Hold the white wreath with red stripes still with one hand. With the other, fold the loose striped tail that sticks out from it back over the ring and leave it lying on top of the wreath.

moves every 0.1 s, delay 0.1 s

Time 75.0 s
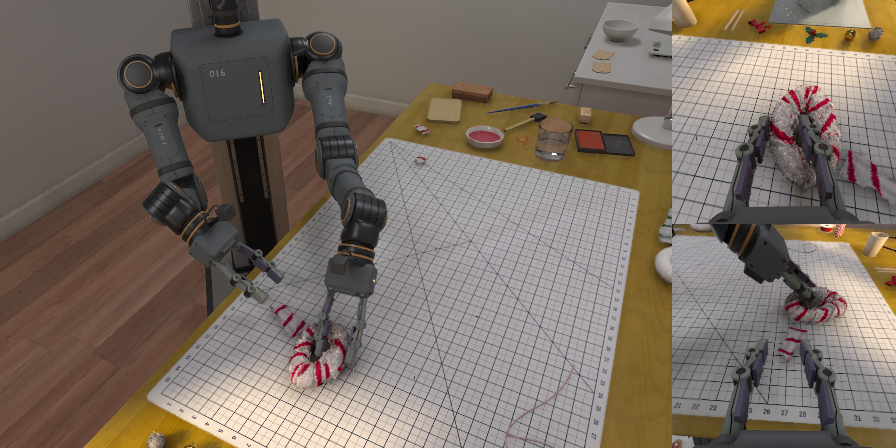C537 R463666428576555464457500410042e404676517 L493673397476566429405500532038e495653516

R509528493
R506525495500498500493
R503518498
R502510499500500501487
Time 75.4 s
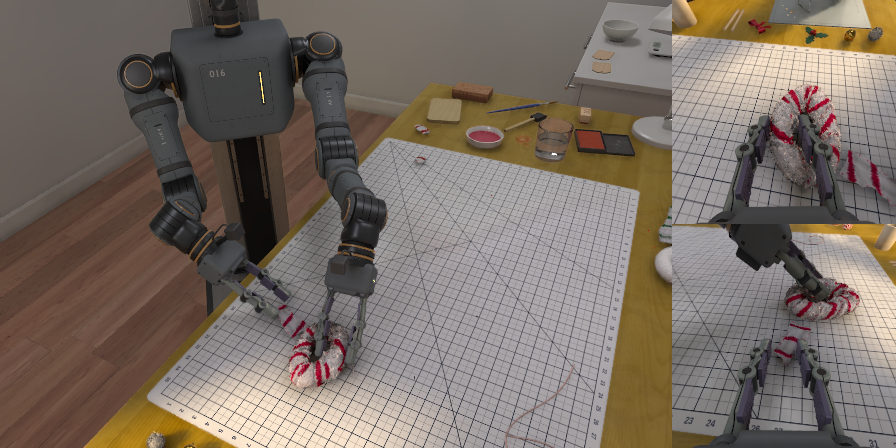C537 R466674426577555467460500408030e404676516 L493673397476566429405500532038e495653516

hold
R501505501500500501490
R500504501500500500491
R500503501501500500493
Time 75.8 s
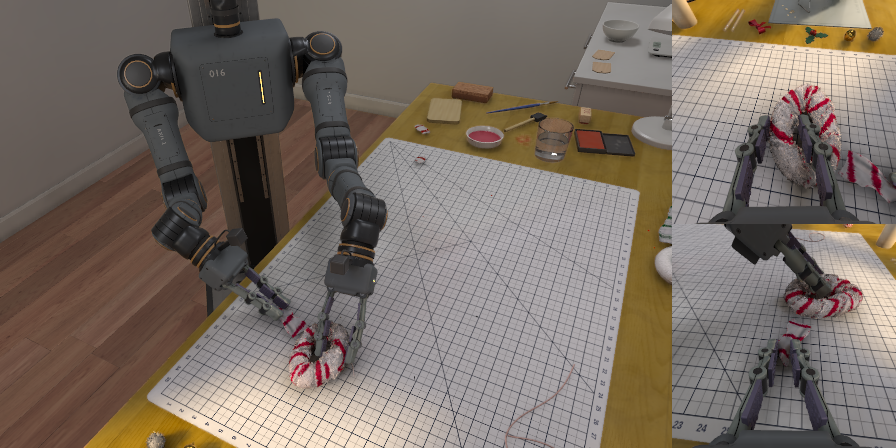C537 R466676425577555467460499408014e404676517 L493673397476566429405500532038e495653516

R500502501501500500495
hold
R500502502
R500503502501500501500
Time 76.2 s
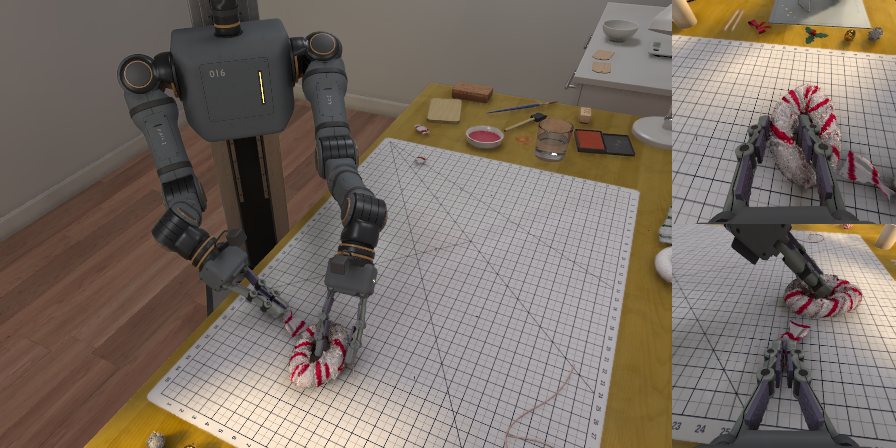C537 R466676425577554466460499408004e404677517 L493673397476566429405500532038e495653516

hold
R500503502501500501490
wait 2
R502495499
R504488496501499501500
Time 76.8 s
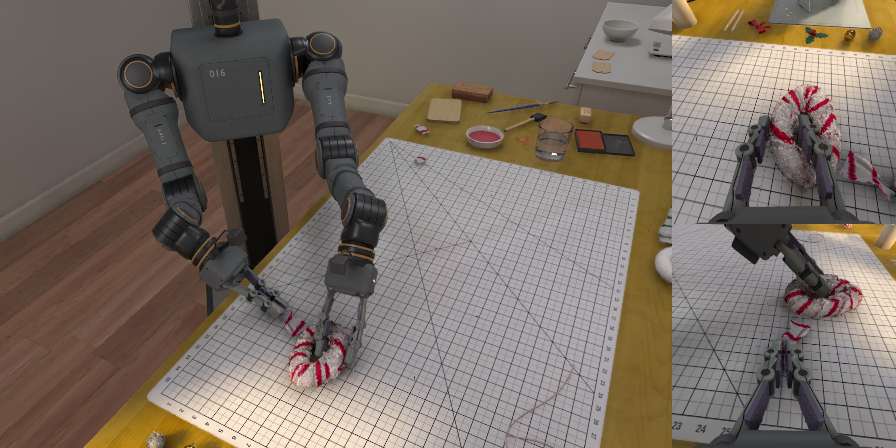C537 R466676425577554466460499408003e404677517 L493673397476566429405500532038e495653516

R508479491501498501500
R510473487
R513473482501498501500
R516476478501497501500
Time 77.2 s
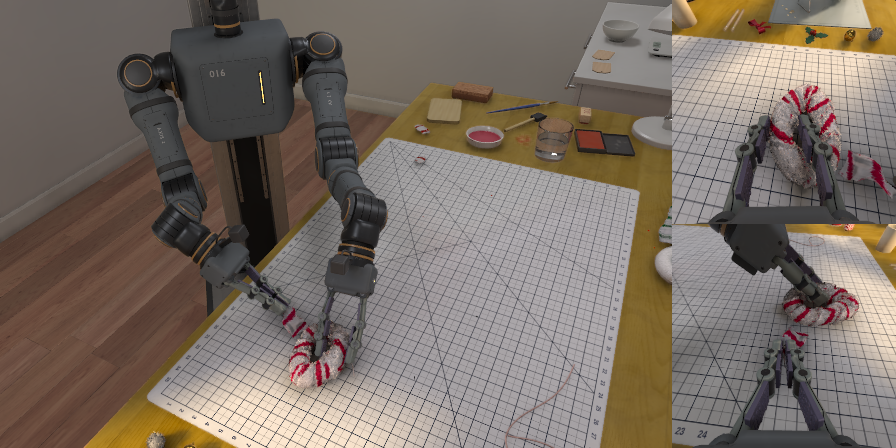C537 R468672423577555468462500408003e405673513 L493673397476566429405500532038e495653516

R519481474500496501500
R519487472500496501500
R517494474500497501500
R513498479500498501500
